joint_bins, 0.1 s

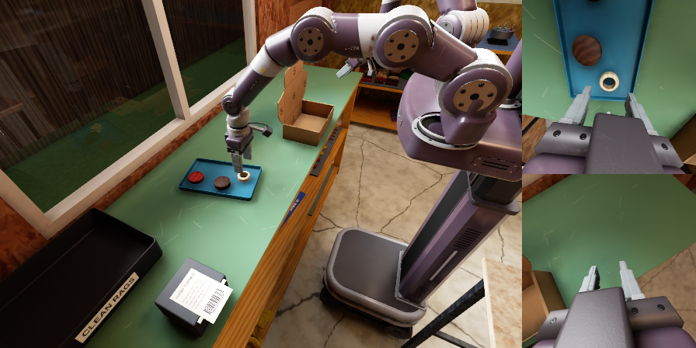R joints 46 38 27 111 -25 -36 3, 407 -472 143, 59 -26 -77, -40 -92 0, 39. L joints 5 63 16 59 0 42 0, 569 229 82, -1 0 -100, 8 -100 0, 63. Torso joints 817. Base. Camera 203 791 648, 34 -65 -68, -90 -44 -4

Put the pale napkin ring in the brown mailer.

128 121 127 132 126 132 131 105 128 128 127 127 128 130 128 172 119 128 128 128
